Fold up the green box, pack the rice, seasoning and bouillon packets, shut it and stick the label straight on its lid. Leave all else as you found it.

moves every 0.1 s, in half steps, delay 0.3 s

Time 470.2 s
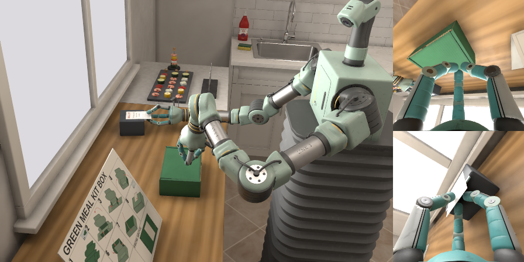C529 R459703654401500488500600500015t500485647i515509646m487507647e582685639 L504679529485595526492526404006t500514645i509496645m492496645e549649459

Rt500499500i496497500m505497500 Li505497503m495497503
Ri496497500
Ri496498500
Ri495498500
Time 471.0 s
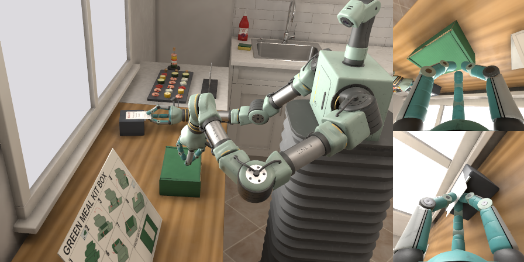C529 R459703654401500488500600500003t500487647i507504648m494503648e582685639 L503679529485595526492526404012t500514646i512493647m488493647e549649459

hold
Rt500510495m515492490
R505494499
hold
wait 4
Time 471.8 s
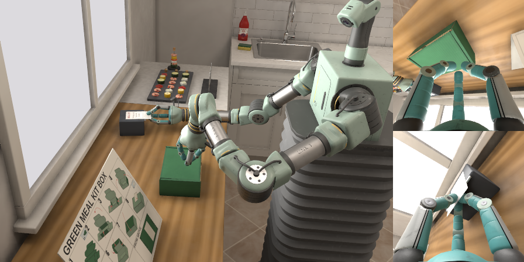C529 R458703654401500488500600500000t500490646i506502646m495502647e582685639 L503679529485595526492526404012t500514646i512493647m488493647e549649459

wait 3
R507486500498498508500
R513472501499500513500
R523448504499500509500
R535424507500500500500e556504567
R543412497501500494500e567482611
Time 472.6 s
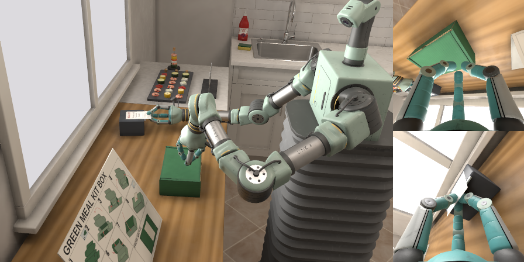C529 R458702654401498488498600500000t500490646i506502646m495502647e582685639 L503679529485595526492526404012t500514646i512493647m488493647e549649459

R551426467501502491500
R556450431501502491500
R563474400500504493500
R563488384499504495500
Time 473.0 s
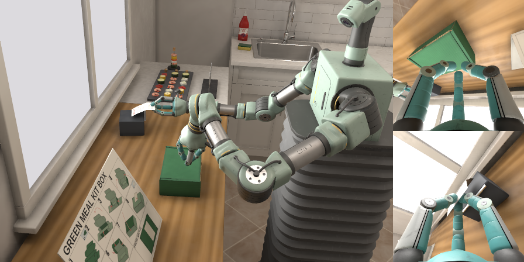C529 R464690654401498488498600500000t500490646i506502646m495502647e591685648 L504679529485595527492526404012t500514646i512493647m488493647e549649459

R565498376499506495500
R564498378501506494500
R563496380501506494500
R563496380501506494500
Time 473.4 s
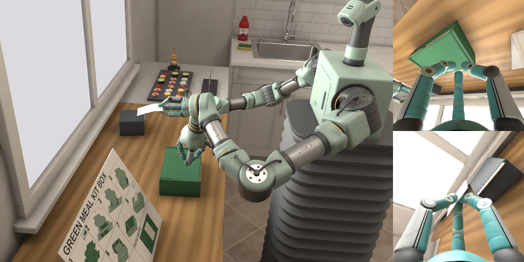C529 R474686638400502491502600500000t500490646i506502646m495502647e599676666 L503679529485595526492525404012t500514646i512493647m488493647e549649459

R563494380500506496500
R563494380500506496500
R561496380500506496500
R561496380500506496500
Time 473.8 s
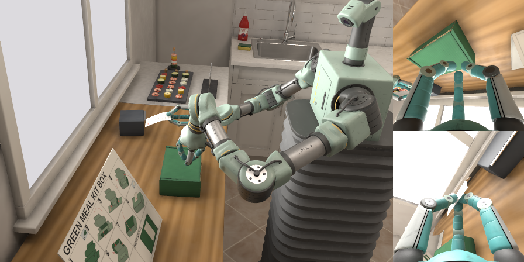C529 R484686617400506495506600500000t500490646i506502646m495502647e600679664 L504679529485595526492526404012t500514646i512493647m488493647e549649459

R561496380500506496500
R563494380500506496500
R562494381500506496500
R562494381500506496500
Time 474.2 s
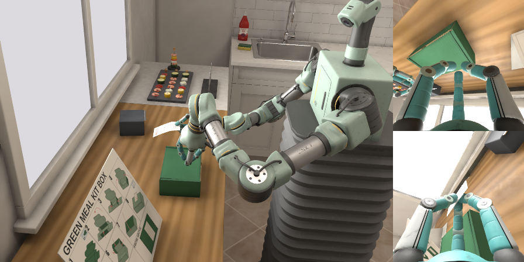C529 R495686596400509498509600500000t500490646i506502646m495502647e600688651 L503679529485595526492526404012t500514646i512493647m488493647e549649459

R562496381500506496500
R555496393500506496500
R539496430
R518496469
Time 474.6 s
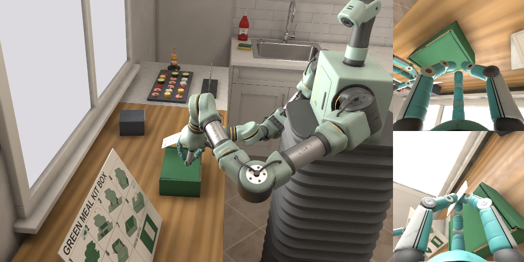C529 R505685575401512502512599499000t500490646i506502646m495502647e601698632 L504679529485595526492526404012t500514646i512493647m488493647e549649459

hold
hold
hold
hold
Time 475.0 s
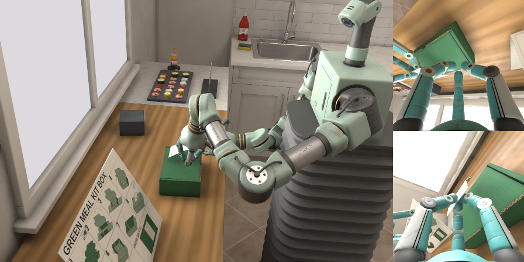C529 R511685563401514504514599500000t500490646i506502646m495502647e603702617 L504679528485595527492526404012t500514646i512493647m488493647e549649459

hold
R503498502
hold
R502500504
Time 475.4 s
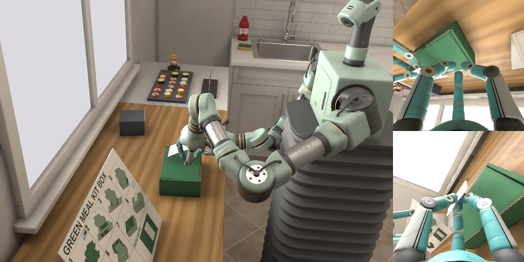C529 R510685564401514504514599499000t500490646i506502646m495502647e603702617 L503679529485595527492526404012t500514646i512493647m488493647e549649459

hold
hold
hold
R492518502 L486510529495500497500
R485538503 L471522557489498491500
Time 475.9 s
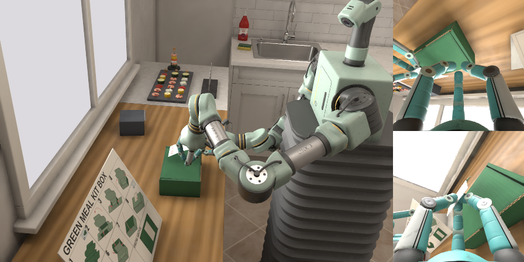C529 R511685564401514504514599499000t500490646i506502646m495502647e603702617 L503679529485595527492526404012t500514646i512493647m488493647e549649459

R486544504500500496500 L457532581485498486500
R494536506501500491500 L454532587483498485500
R505526503498498487500 L454532587485500486500
R509524501499500486500 L456532583486500487500
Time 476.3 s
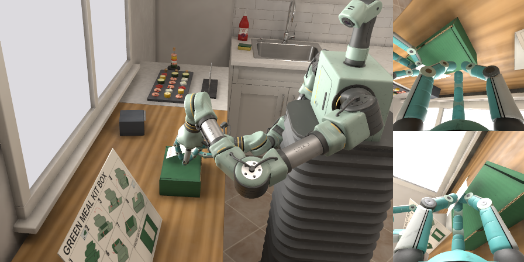C529 R509689563401514504514599500000t500490646i506502646m495502647e603702618 L501682534487596523493522403012t500514646i512493647m488493647e547649464

R512522500499500481500 L459532582486498487500
R512520500500500479500 L463534583488498488500
L474538584491500492500
R504504500500500493500 L486544580
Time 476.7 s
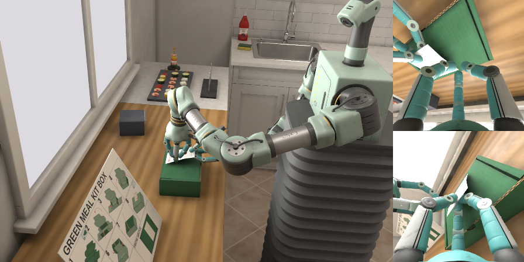C529 R509695564402521504521598499000t500490646i506502646m495502647e604703618 L492688549496599514495514401012t500514646i512493647m488493647e539646485

L497544556
R503498499 L503540527
L504526505
hold
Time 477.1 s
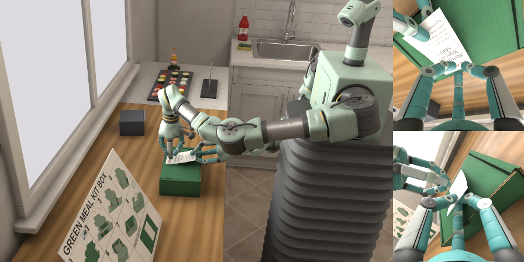C529 R510698564404529504529596499000t500490646i506502646m495502647e605703616 L488695563502600509496509400012t500514646i512493647m488493647e538643508

hold
hold
Lt500502502m499500500
Rt500496499i487494492
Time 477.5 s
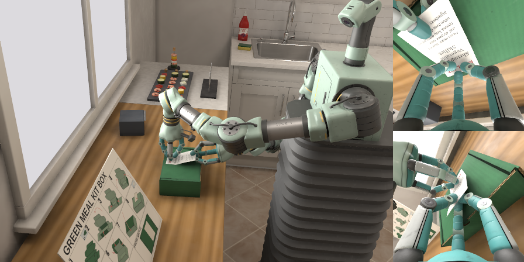C529 R510698564404529504529596499000t500490646i506502646m495502647e605703616 L488699565500600509496509400010t500513646i512493647m488493647e539645512

Lt500503502
Rt500496499
Rt500495500 Lt500504502
Rt500495500 Lt500505502
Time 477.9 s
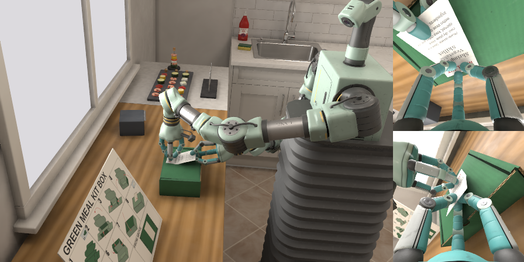C529 R510698564404529504529596499000t500487646i506501645m495500646e605703616 L488699565500600508496508400010t500512646i512493647m488493646e539645512

Rt500495500 Lt500505503
Rt500494500 Lt500506503
Rt500493501
Rt500495501 Lt500506503
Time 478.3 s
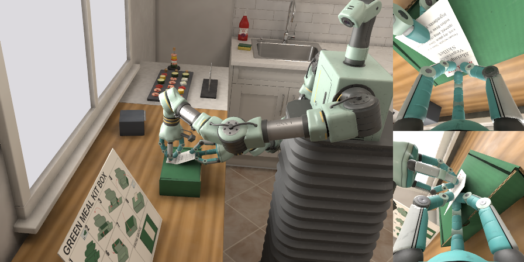C529 R510698564404529504529596499005t500481646i506499645m496498646e605703616 L488699565500600508496508400010t500512646i512493647m488493646e539645513

hold
Lt500507503
hold
hold
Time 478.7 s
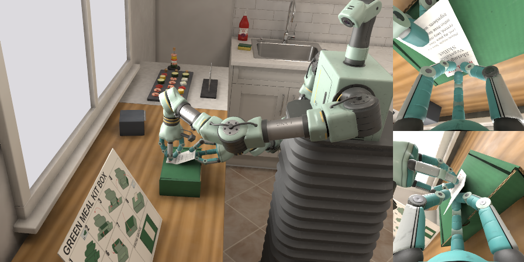C529 R510698564404529504529596499009t500474647i506499645m496498646e605703616 L488699565500600508496508400011t500512646i512493647m488493646e539645513

R514496499t500502500i515513502m485512501 Lt500507503
R526496499t500493500i521515502m475518501
R543494497i522516502m476517501 Lt500508503
R555492497m484510499 Lt500507503
R573492498499500497500i509508500m490509500
